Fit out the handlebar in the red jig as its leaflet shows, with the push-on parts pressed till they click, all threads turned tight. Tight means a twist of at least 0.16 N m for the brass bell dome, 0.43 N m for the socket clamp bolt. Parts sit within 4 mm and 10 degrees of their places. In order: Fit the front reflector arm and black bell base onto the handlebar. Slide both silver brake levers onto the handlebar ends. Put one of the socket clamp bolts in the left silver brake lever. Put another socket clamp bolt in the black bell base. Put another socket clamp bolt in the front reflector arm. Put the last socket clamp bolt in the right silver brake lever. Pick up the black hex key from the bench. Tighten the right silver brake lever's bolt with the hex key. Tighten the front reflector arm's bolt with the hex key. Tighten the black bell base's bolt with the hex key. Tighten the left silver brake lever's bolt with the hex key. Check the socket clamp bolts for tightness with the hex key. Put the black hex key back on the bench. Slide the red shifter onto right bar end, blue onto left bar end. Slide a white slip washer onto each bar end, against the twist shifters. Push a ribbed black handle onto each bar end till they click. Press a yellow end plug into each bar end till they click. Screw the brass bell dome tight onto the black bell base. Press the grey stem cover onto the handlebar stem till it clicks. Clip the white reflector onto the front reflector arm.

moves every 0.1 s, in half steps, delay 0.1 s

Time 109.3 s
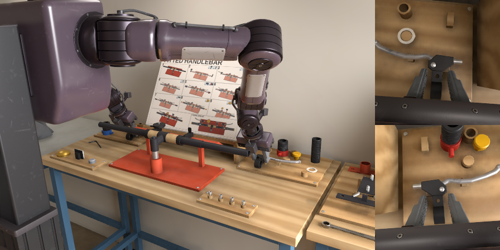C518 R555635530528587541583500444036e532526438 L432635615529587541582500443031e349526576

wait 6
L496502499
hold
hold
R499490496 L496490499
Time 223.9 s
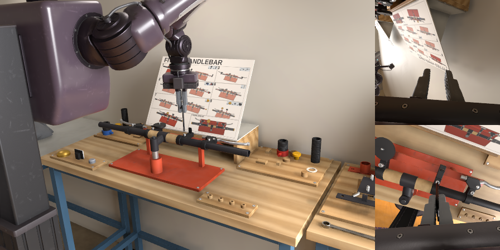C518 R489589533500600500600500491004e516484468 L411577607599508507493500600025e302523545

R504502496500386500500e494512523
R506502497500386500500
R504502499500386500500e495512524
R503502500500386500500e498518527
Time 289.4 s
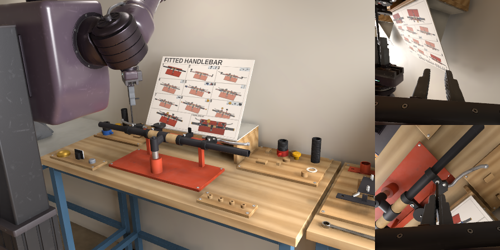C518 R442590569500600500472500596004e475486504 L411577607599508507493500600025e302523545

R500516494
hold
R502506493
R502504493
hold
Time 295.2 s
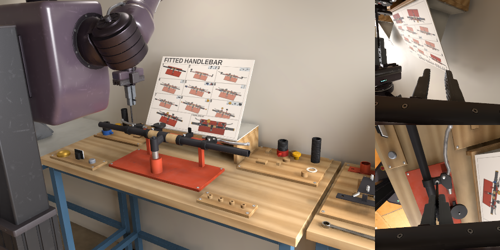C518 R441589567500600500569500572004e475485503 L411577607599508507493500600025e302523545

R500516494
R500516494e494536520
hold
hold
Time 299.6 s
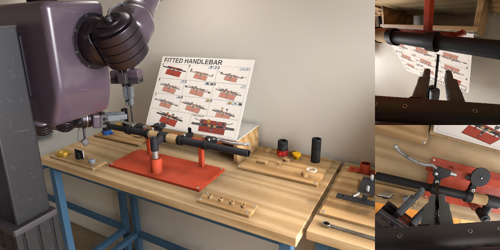C518 R440589567500600500600500494004e474485503 L435599566591509542458500591025e320544558

R507504496500392500500e496520513
R506504497499392501500e493520513
R506502497499398501500e493522513
R503502497500436500500 L500502494
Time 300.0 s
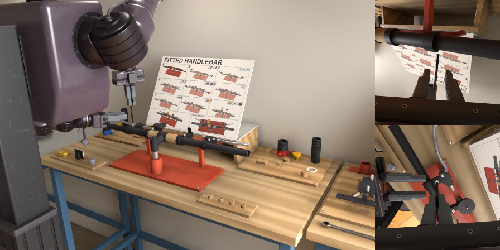C518 R441589567500600500572500569004e475486503 L435598567591509542458500591025e320544558

R500502494500478500500
hold
hold
hold
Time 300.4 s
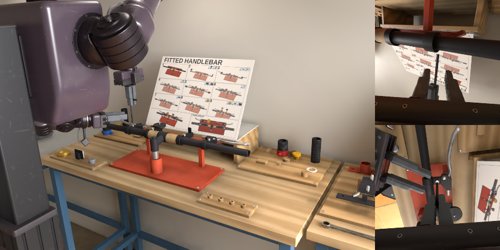C518 R441589567500600500558500582004e475485503 L435599567591509542458500591025e320544558

R500502494500500500500
L502502493
L502504493
hold
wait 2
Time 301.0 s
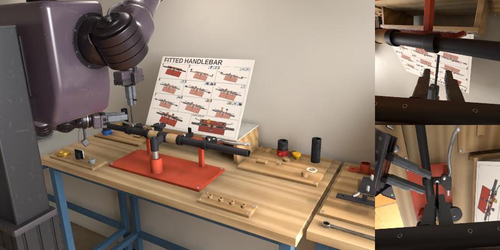C518 R441589568500600500558500582004e475485503 L435599566591509542458500591025e320544559

R502508493
R502514493
R500516494e496534518
R500516494e498538518
hold
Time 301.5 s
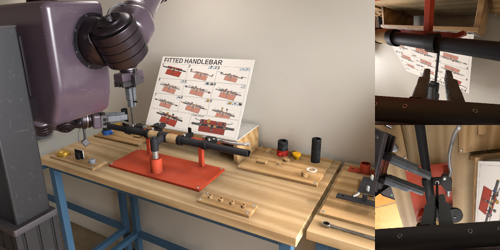C518 R441592568500600500558500582004e476488505 L435599566591509542458500591025e320544559

hold
hold
R500502494 L507502496
L516502502
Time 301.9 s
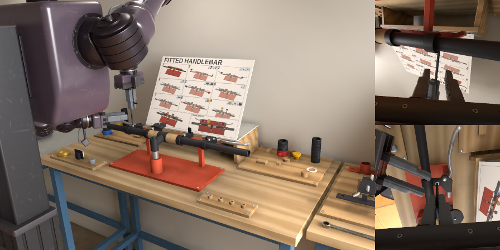C518 R441592567500600500558500582004e476488505 L435599566591509542458500591025e320544559

L524502505
L527502505
L521502505
L513502499
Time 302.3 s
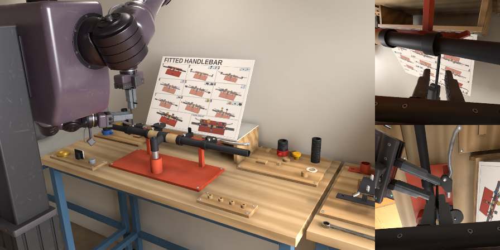C518 R441592568500600500558500582004e476489505 L440599569591509542458500591025e323546560

L504502496
hold
L500502494500500500475
hold
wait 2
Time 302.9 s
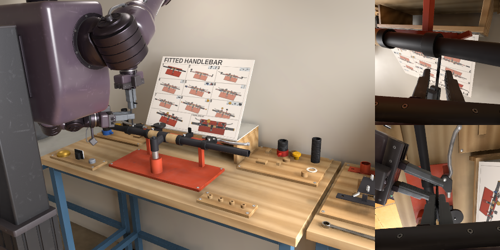C518 R441592568500600500558500582004e476489505 L441599569590509542458500591025e324547560

hold
hold
hold
hold
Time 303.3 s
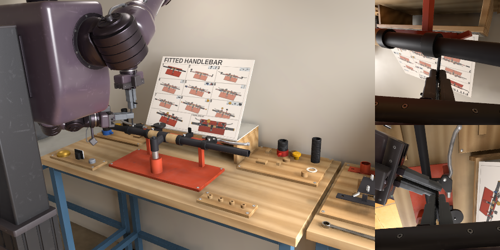C518 R441592568500600500558500582004e476489505 L441599569590509542458500591004e324547560

hold
hold
R502502493500500500520
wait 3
R500502494
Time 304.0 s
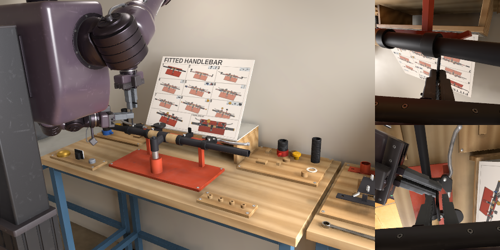C518 R441592567500600500558500582025e476489505 L441599569590509542458500591004e324547560

hold
R500496494
R500486494
R500470494
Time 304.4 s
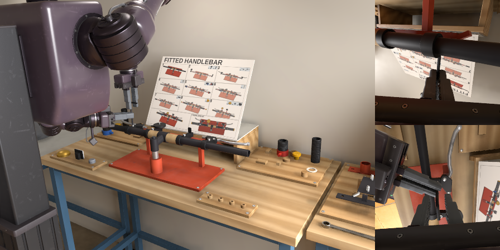C518 R441591568500600500558500582024e476488504 L441599569590509542458500591004e324547560

R500454492
R500456492500514500500
R499474493497534500500
R499490496497554500500 L500502494500500500500
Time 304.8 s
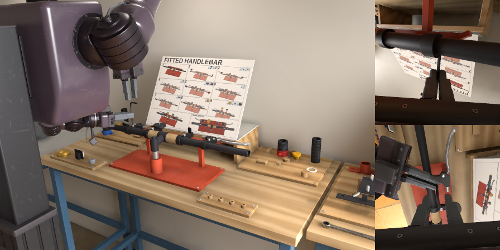C518 R441582567500600499567501574024e476484502 L441599569590509542458500591004e324547560

R497498497496574499500
R496500496494588497500
R494502494494594497500
R497502491492596500500e486538522
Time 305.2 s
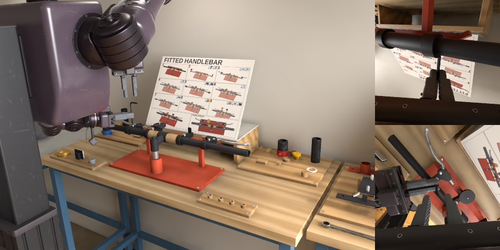C518 R441581568500600496596501529024e476488504 L441599569590509542458500591004e324547560

R502502490489596503500e486528517
R504502487487596504500e491522511
R507504485484596507500e503524509
R509504486483596511500e518532507
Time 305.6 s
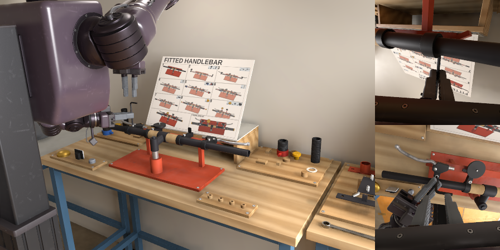C518 R441581567491599489586503449024e479492505 L441599569590509542458500591004e324547560

R509504486484596513500e531534503
R509504486486594517500e550538494
R506506486490594521500
R507506487495592524500
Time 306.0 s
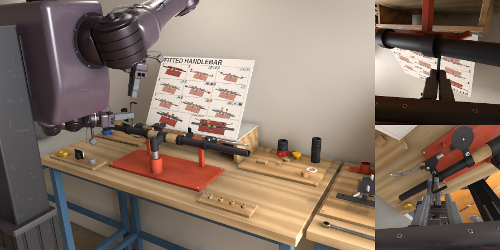C518 R443581566471595494531503405024e495499500 L441599569590509542458500591004e324547560

R507506487500590525500
R507506487501584524500
R507504490500572523500
R504502493501558518500
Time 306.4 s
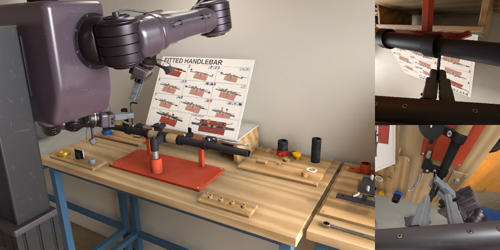C518 R444582565458590515474504403024e511511491 L441599569590509542458500591004e324547560

R504502493500546514500e526530475
R504502493500534511500
R503502494501522507500
R501502496500510503500
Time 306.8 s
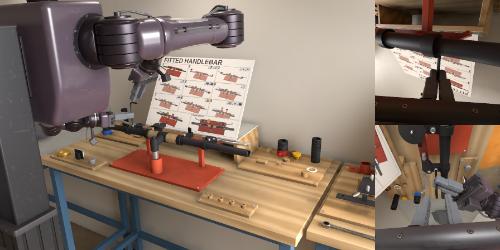C518 R446582564456585529445500417024e519518482 L441599569590509542458500591004e324547560

R501500496500504500500
R499500496
hold
hold
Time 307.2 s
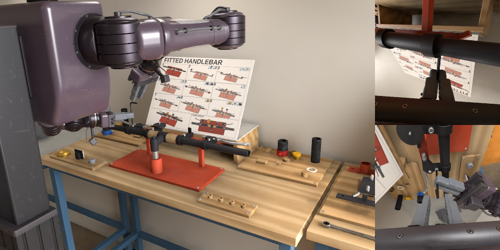C518 R446583564457585531442500419024e520519481 L441599569590509542458500591004e324547560

R496508499
R493516501
R486526505
R480536508
R480538508
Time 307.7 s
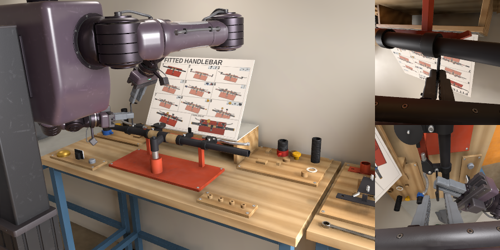C518 R443587566457585531442500418024e517522484 L441599569590509542458500591004e324547560

R483530505
R489522503
R494514500
R497506497
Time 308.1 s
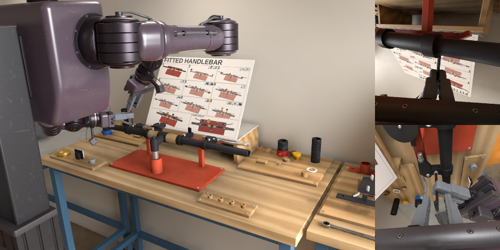C518 R440593568457585531442500418024e516525486 L441599569590509542458500591004e324547560

hold
hold
R499500496500500500476
hold
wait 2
